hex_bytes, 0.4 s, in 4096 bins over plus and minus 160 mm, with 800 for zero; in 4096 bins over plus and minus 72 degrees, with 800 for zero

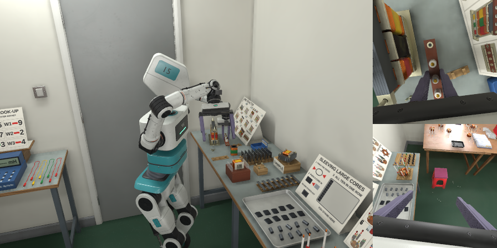R 125 593 1251, 6 77 -64, -100 0 -10, 128. L 263 1001 2096, 0 100 0, 100 0 -1, 29. Base. Camera 1060, -2 38 92, 100 5 0

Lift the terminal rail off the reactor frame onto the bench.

8008008008008008000007F0817967800800800FFF800800800
